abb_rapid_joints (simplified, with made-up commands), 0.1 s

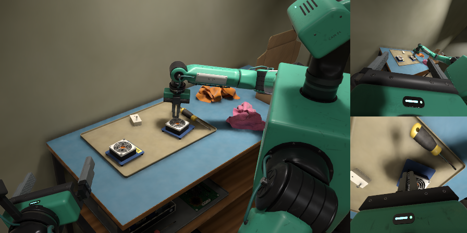R joints 27 62 -28 101 -115 96 96, 524 -476 59, 0 -1 -100, -96 -27 0, 7. L joints 23 39 25 113 -64 85 -13, 499 350 415, 35 -93 -7, -88 -35 33, 110. Torso joints 646. Base. Camera 163 742 853, 24 -81 -53, -95 -32 5
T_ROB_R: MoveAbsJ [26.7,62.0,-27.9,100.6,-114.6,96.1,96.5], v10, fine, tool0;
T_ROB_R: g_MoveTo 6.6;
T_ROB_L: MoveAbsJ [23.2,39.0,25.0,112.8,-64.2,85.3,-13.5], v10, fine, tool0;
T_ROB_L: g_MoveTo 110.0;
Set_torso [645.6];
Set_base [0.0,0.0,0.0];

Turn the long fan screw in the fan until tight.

T_ROB_R: MoveAbsJ [24.7,59.9,-24.1,100.9,-116.8,98.1,122.7], v200, fine, tool0;
T_ROB_R: g_MoveTo 0.0;
T_ROB_L: MoveAbsJ [23.5,39.2,24.8,112.7,-64.1,85.3,-13.3], v20, fine, tool0;
Set_torso [643.3];
Set_base [-0.1,-0.2,0.0];
